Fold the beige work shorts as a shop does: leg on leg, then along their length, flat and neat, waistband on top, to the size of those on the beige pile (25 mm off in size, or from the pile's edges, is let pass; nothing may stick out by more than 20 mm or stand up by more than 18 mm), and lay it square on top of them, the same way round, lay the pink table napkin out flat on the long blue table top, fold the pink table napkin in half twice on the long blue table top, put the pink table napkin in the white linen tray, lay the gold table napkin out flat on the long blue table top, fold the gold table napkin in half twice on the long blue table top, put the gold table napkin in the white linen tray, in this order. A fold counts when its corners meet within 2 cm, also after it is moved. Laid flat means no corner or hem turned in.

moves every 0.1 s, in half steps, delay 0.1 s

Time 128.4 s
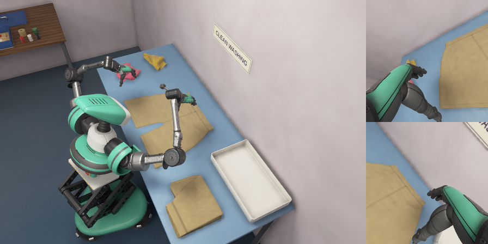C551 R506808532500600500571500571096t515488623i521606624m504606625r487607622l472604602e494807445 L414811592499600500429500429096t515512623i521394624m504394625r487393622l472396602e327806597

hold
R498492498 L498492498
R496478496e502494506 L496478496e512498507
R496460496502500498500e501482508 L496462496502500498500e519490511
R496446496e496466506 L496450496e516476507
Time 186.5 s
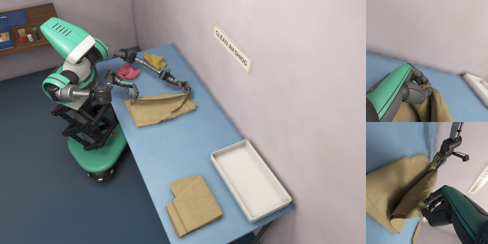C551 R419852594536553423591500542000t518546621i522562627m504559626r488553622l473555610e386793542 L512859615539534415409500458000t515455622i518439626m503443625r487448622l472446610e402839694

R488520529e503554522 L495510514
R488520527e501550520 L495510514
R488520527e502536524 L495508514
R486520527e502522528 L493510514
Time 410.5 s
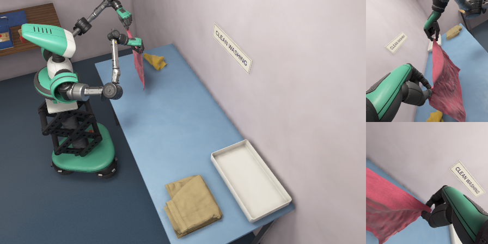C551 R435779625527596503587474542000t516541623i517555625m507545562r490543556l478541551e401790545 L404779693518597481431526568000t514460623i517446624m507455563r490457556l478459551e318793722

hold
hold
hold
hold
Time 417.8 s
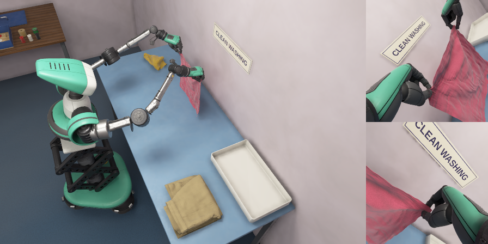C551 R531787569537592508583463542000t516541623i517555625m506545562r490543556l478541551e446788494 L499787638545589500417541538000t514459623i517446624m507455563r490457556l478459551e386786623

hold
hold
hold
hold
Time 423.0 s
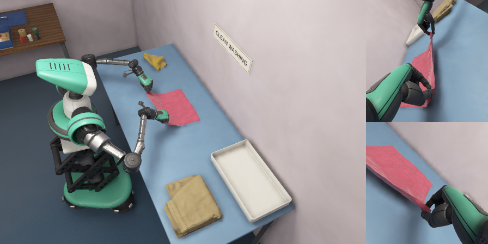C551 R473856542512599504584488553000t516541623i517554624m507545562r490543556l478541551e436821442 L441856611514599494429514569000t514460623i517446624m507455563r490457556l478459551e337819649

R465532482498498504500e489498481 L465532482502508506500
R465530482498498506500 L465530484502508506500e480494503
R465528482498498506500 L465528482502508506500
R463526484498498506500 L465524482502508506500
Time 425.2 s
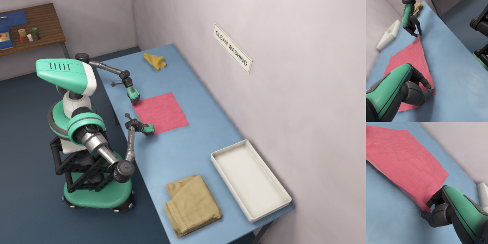C551 R447874530499600499581501558000t516541623i516554625m507545562r490543556l478541551e427821430 L415874599500600500443500582000t514460623i517446624m507455563r490457556l478459551e326818650

R498502496496496504500 L496506500502504498500
R496500494496496504500t502524489i505477488m500500502r500499502l500499501 L496504502t504476490i504523489m500500502r500501502l500500501
R494500496496496506500t500507497i501492497m500499506r500498506l501498505 L496502502500502500500t502493498i501507497m500501504r500502506l500501503
R494500496496496504500t499494501i499505501m500497508 L496500504t501506501i499495501m500503508l500501505
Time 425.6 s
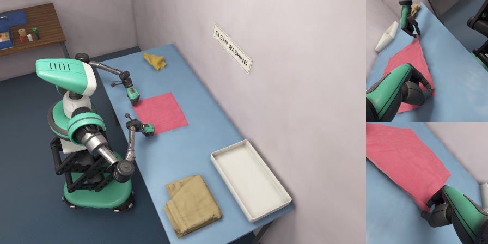C551 R446875529496600497580505560000t516541623i516554624m507545563r490542556l478541551e428820430 L414875599501600500445500584000t514460623i517446625m507455563r490458556l478459551e325818650

R494500496496496504500m500499508l500499504 L496500504m499501509l500501504
R494498496496498504500t498488501i498511501r500500502 L496500506t501512501i498489501r500500502
R494498496496498504500t499495501i499504501m500501503r500500502l500500502 L496500506t500505501i499495501r500500502l500500502
R494498496t500493500i500507500m500500502r500500502 L496500506t500507500i499493500m500500502r500500502
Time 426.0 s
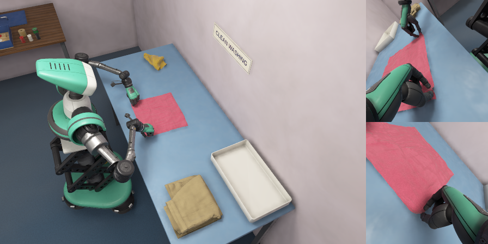C551 R445875528493600494578509562003t515534624i516560625m507543572r490541562l478539556e428820430 L413875600500600500446500584002t515466624i516441625m506457573r490459562l478460556e324818650

R494500494498498502500t500498500i500502500r500500502l501500502 L496500506t500501500i500498500r500500502l501500502
R494500494498498502500t500494500i500506500r500500502 L496498506t500506500i500494500r500500502
R494500496498496504500t500499500i499501500r500500502l500500502 L497498508t500501500i500498500r500500502
R494498496t500495500i499505500l500500501 L496500506t500505500i500494500l500501501
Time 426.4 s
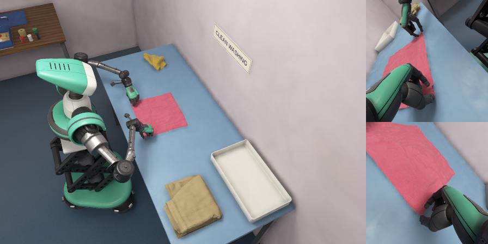C551 R444875527491599493577511563011t515528624i515565626m507543574r490541565l479539558e428819430 L413875601500600500445500584010t515471624i515435626m506457575r490459564l478460558e323817650

R496498496498498502500t500499500i500501500 L496500504t500501500i500499500
R496498496t500495500i500504500 L496500504t500504500i500496500
Rt500497500 Lt500503500
hold
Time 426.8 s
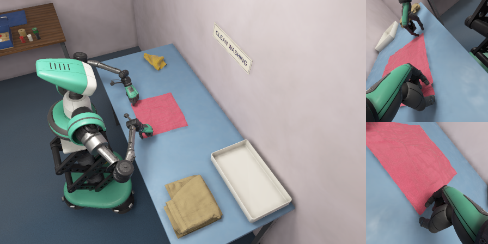C551 R443874527490599491576513564016t515525624i515568626m507543574r490541566l478539559e427819429 L412875602500600500445500584016t515475624i516431626m506457575r490459566l478461559e322817650

hold
hold
R498500500
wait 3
L498500502
R500498500 L496500506
R500496500 L495500510
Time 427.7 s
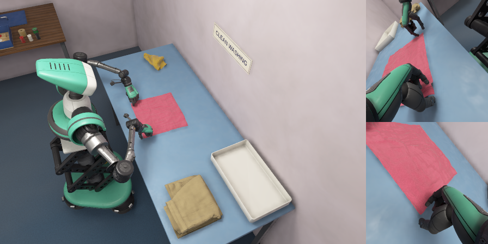C551 R442874527490599491576513564020t515523624i515571626m507543574r490541566l478539559e427819429 L412875603500600500445500584019t515477624i516429626m506457575r490459566l478461559e322817650

R500494498 L493498514
R502494498 L491498517
R502492498 L489500519
R502490496498500502500 L489500519
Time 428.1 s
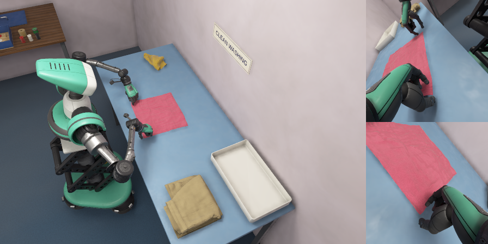C551 R442874526490599491576513564020t515523624i515571626m507543574r490541566l478539559e427818429 L410875605500600500445500584019t515477624i516429626m506457575r490459566l478461559e320815650

R502486494 L489500519
R504484494500502500500 L491500519
R504482494 L491498519500498500500
R508482493 L493494514500496502500
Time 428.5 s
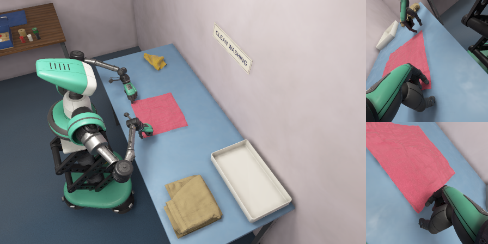C551 R443871525489599491576514563020t515523624i515571626m507543574r490541566l478539559e427817428 L408875609501600500445500584019t515477624i516429626m506457575r490459566l478461559e317813650

R509482491500500498500 L495490512500494500500
R514484493502502498500 L499486510500492500500
R512484493 L499484508500492500500
R514484493 L501482508500494500500
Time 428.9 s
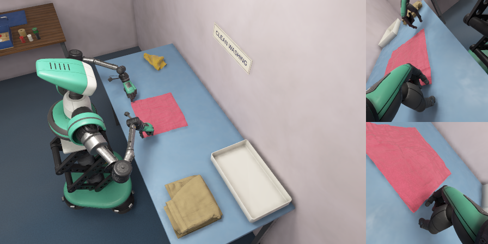C551 R445867524490599492577513563020t515523624i515571626m507543574r490541566l478539559e426815427 L407874612500600500442500581019t515477624i516429626m506457575r490459566l478461559e315811650

R516484493500500498500 L501482508500494500500
R516484495 L500482506
R516484495502500498500 L500482504500496500500
R514486495 L502482504500496500500
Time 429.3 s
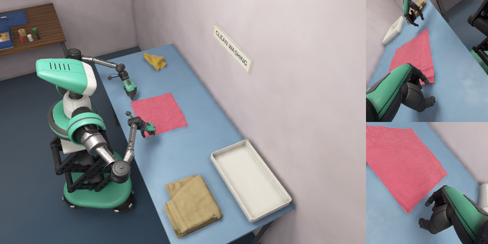C551 R448864523491599492577512563020t515523624i515571626m507543574r490541566l478539559e425813426 L407870614500600500439500579019t515477624i516429626m506457575r490459566l478461559e314810650

R512490495 L502484504500496500500
R508492495500502500500 L502488504
R506494498 L500492502500498500500
hold
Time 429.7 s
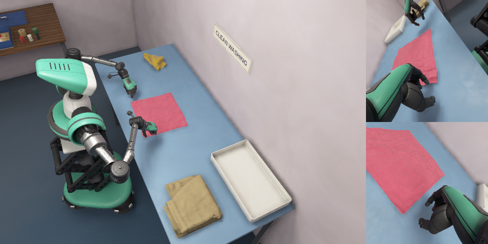C551 R451862522491599493577511562020t515523624i515571626m507543574r490541566l478539559e425812425 L408867615500600500437500577019t515477624i516429626m506457575r490459566l478461559e313809650

hold
hold
R506496502 L506496502500496500500
R512492503502500498500 L512492505500492500500
R522486505 L519486511500486500500
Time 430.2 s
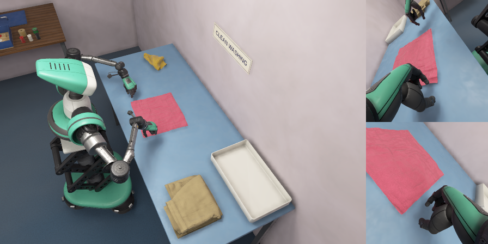C551 R451861522491599493578511562020t515523624i515571626m507543574r490541566l478539559e425812425 L408866615500600500435500576019t515477624i516429626m506457575r490459566l478461559e313808650

R528482506502502498500 L525480514500482498500
R535480508502502498500 L531474516500478498500
R539478510502502496500e513494511 L535472518500474498500
R541476509 L537472520500472498500
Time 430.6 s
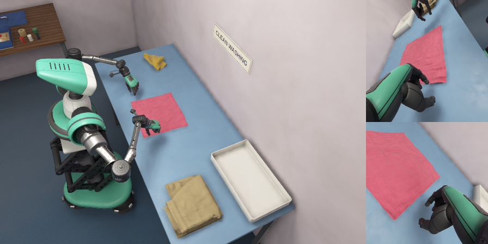C551 R457858523493600494578509562020t515523624i515571626m507543574r490541566l478539559e426812426 L413862617501600500427501568019t515477624i516429626m506457575r490459566l478461559e315809650

R541476509504502496500 L537472520500472498500
R541476509 L537474520500474498500
R541476509504502496500 L537472520500474498500
R541476509 L537470520500474498500
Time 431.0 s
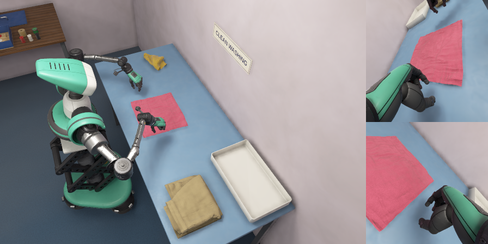C551 R465854525495600496579506561020t515523624i515571626m507543574r490541566l478539559e429811429 L420857621501600500416501554019t515477624i516429626m506457575r490459566l478461559e319810650

R541476511502502496500 L535472520500472498500
R541474509502502496500 L535472520500472498500e524498502
R541476509504502496500 L535472520500474498500e526498502
R541476509 L537470520500474498500e530500502
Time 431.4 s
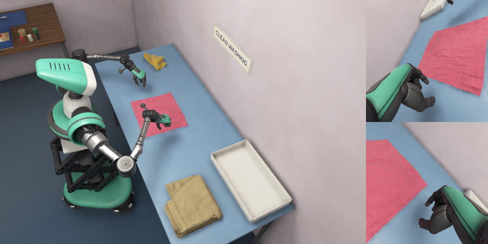C551 R475848527498600498580503560020t515523624i515571626m507543574r490541566l478539559e432812433 L429851626503600500406503534019t515477624i516429626m506457575r490459566l478461559e323811651

R541476509504502496500 L537472518500472498500
R541476509 L537472518500472498500
R541476509502502496500 L535472520500474500500
R541476509502502496500 L535472520500474498500
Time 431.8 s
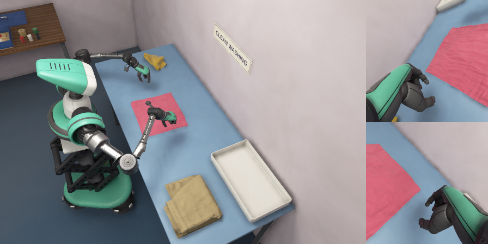C551 R484843529500600500581500559020t515523624i515571626m507543574r490541566l478539559e435812437 L437845630504600500401504515019t515477624i516429626m506457575r490459566l478461559e330811651

R541476509504502496500 L537472520502474498500
R541476509 L537472520502472498500
R541476509504502496500 L535472518500474498500
R537478510 L533476516500476498500
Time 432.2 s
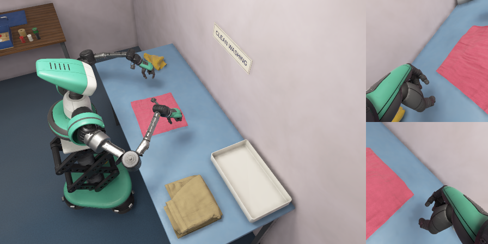C551 R493838531502600502581497558020t515523624i515571626m507543574r490541566l478539559e438812441 L445839634504600501400504495019t515477624i516429626m506457575r490459566l478461559e338812651

R531480508502502496500 L529478514500480500500
R522486507 L521484511500484500500
R516490503 L512488507500488498500
L506494504
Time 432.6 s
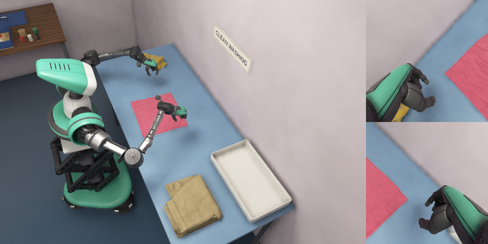C551 R499835533504600503582495557020t515523624i515571626m507543574r490541566l478539559e440812445 L451835637504600501402505482019t515477624i516429626m506457575r490459566l478461559e345811649

L502496502502498500500
hold
hold
hold
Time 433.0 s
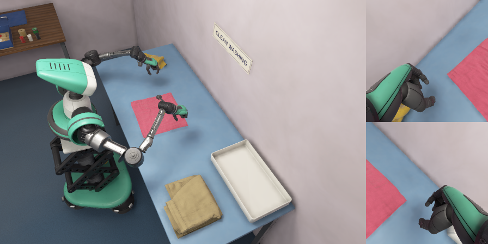C551 R500834533504600503582495557020t515523624i515571626m507543574r490541566l478539559e441812446 L452834638505600502403505477019t515477624i516429626m506457575r490459566l478461559e346811649

hold
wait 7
R500504504 L504506498
R503510510500502500500 L512512495
R505520518500504500500 L519520491498498500500
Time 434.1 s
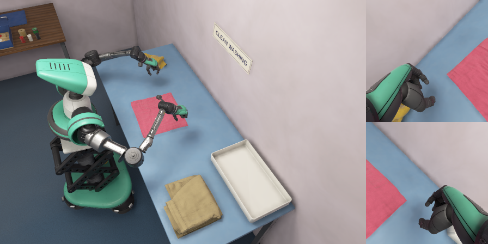C551 R500834534504600503582495557020t515523624i515571626m507543574r490541566l478539559e441812446 L452834638505600502403505478019t515477624i516429626m506457575r490459566l478461559e346812649

R506526524500506500500e507504516 L527526488500496500500
R506534530500508500500 L533532488500496502500
R506534532500508500500 L535534486500496502500
R506536534500508502500 L537536484500496500500
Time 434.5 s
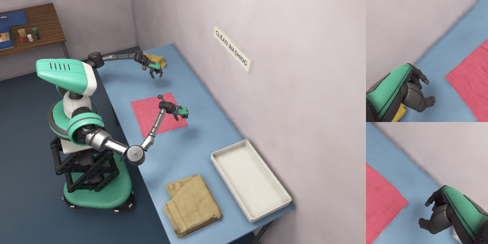C551 R502840539504600503585495553020t515523624i515571626m507543574r490541566l478539559e442813450 L459841635504600501403504475019t515477624i516429626m506457575r490459566l478461559e352814647

R506538532500508502500 L537538484500496500500
R504538532500510500500 L537538484500494500500e533508484
R506538532500510500500 L535538484500494500500
R506538532500510500500 L535536486500494500500
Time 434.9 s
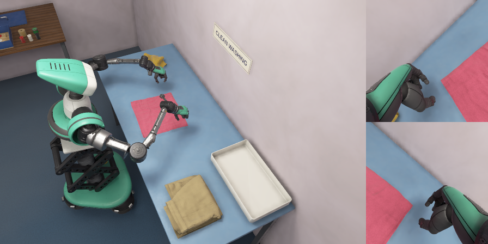C551 R503848546503600502588496547020t515523624i515571626m507543574r490541566l478539559e444816456 L467849632503600501404503472019t515477624i516429626m506457575r490459566l478461559e359817644

R508540532500510502500 L535540486500494502500
R508542530498514502500 L533542488498494502500
R510546525498514502500 L531544490498494500500
R509548517500512500500 L524548496500494500500
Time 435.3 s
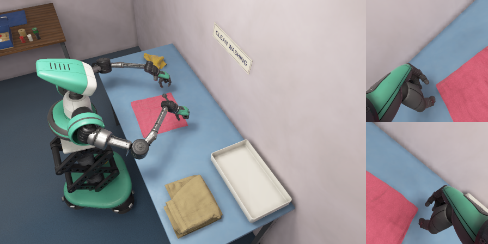C551 R505857552502600501592498540020t515523624i515571626m507543574r490541566l478539559e445819464 L474857629502600500405502468019t515477624i516429626m506457575r490459566l478461559e366819640

R511548509500508500500 L516550501
R510546505 L512546503500498500500
R508540505 L508542505
R506530504e498504504 L506532504
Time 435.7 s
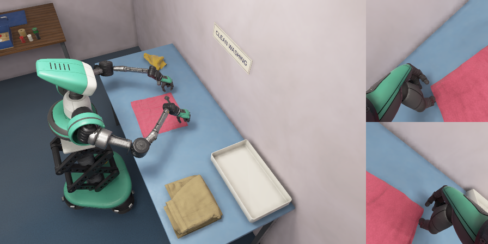C551 R507867555501600501594499535020t515523624i515571626m507543574r490541566l478539559e445823469 L478868629501600500406501465019t515477624i516429626m506457575r490459566l478461559e369823636

R504522502 L502520502
L500510500
hold
hold
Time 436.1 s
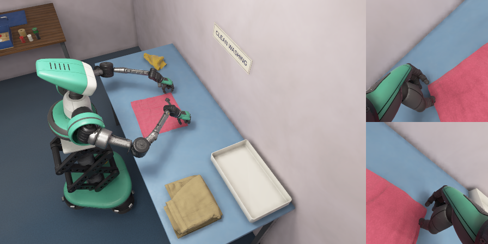C551 R508871555501600501594498535020t515523624i515571626m507543574r490541566l478539559e445824470 L478872629501600500406501465019t515477624i516429626m506457575r490459566l478461559e370825635

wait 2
R500502500 L500500500
R500506498 L500502500
R500510498 L500506500
R500510498 L500510500
R498510500 L500510500502500500500
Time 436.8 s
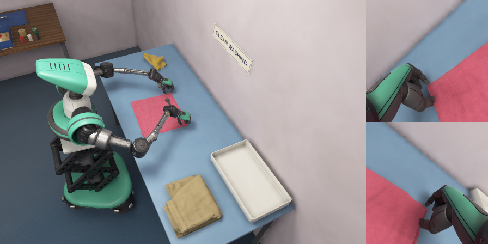C551 R508872555502600501593498535020t515523624i515571626m507543574r490541566l478539559e444825470 L478872630501600500406501465019t515477624i516429626m506457575r490459566l478461559e370825635

R498510500 L500510500
R500510500 L500508500
R500506500
R500502500 L500502500
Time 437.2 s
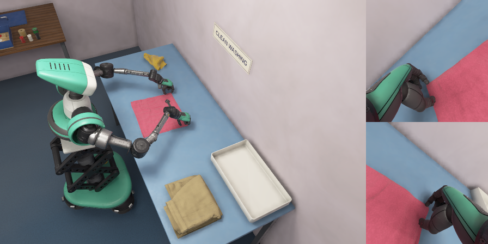C551 R508875555501600501594498535020t515523624i515571626m507543574r490541566l478539559e444826470 L478875630501600501406502465019t515477624i516429626m506457575r490459566l478461559e370826634

hold
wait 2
R500500500 L498500500
R500502500 L498502500
R500504500 L500504500
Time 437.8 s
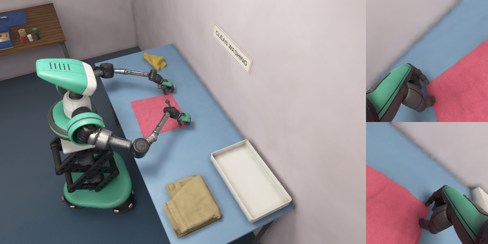C551 R508875555502600501594498535020t515523624i515571626m507543574r490541566l478539559e444826470 L478875630501600501406502465019t515477624i516429626m506457575r490459566l478461559e370826634

R498504500 L500506500
R498506500 L500506500
R500506500 L500508500
R500506500
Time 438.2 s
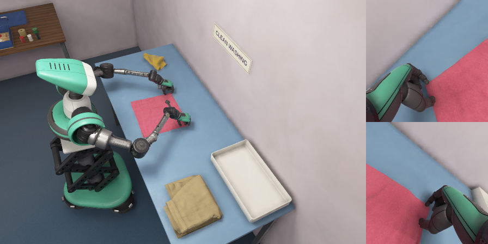C551 R508876555502600501593498535020t514523624i515571626m507543574r490541566l478539559e444826470 L478876630502600501406502465019t515477624i516429626m506457575r490459566l478461559e370826634

Rt501499500
R500508500 L500506500500498500500
hold
Lt501501500
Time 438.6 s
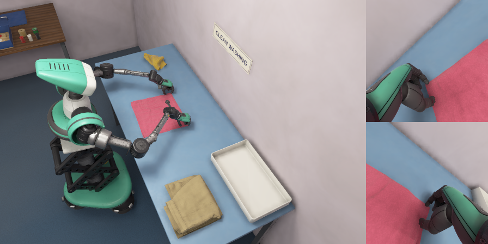C551 R508876555502600501593498535020t514523624i515571626m507543574r490541566l478539559e444826470 L478876630502600501407502464019t514477624i516429626m506457575r490459566l478461559e370826634

hold
Li499500500
Rt501501500i500497499 Lt501498500i500503499m500500499
R500506500t501505499i501492498m500500499r500500499l501500499 L500508500t501493499i500508498m500500498r500500499l501500499
Rt501509499i501490498m500500497r500500497l501500497 Lt501489498i501511497m500500497r500500497l501500497
Rt501509498i501491498 Lt501488498i501510498m500500497
Rt501513497i501489497m500500497r500500497l501500497 L500506502t502485497i502512497m500500497r500500497
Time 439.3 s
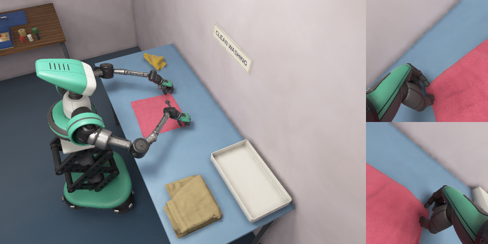C551 R508876555501600501594498535013t515526623i516564624m507543573r490541565l479539558e444826470 L478876630502600501407502464012t515473623i516436624m506457573r490459565l479461558e370826634

Rm500500497r500500497l501500498 Lt501490498m500500497r500500497l501499498
R500504500t500504500i500497500m500500497l500500498 Lt501496500i500503500m500500497l501499498
R500504500t500498501i500502501m500500497r500500497l500500498 L500504500t500501501i499498502m500500497r500500497l500499498
Rt499496502i499503502m500500497l500500498 L500506500t500503501i499497502m500500497l500500498
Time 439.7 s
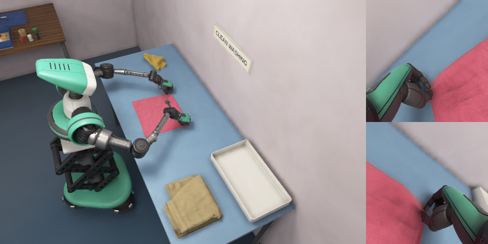C551 R508877555502600501593498535000t516537621i517555622m507543568r490540561l479539555e444826470 L478876630502600501407502464000t516462622i517445622m506457568r490460561l479460555e370827634

R500506500i499503502r500501498l500501498 Lr500499498l500500498
Rt499495502i499503502m500501499l500501500 Lt499503502i499496502m500499499l500499499
Rm499500501r500501501l500501501 Lt499504502i499495502m500499501r500499501l500500501
Ri500504501m499500502l500500501 Lm500500502
Rt500495501i499506501m500501503r500499504l500499503 Lt500506501i499493501m500500504r500500503l500500503
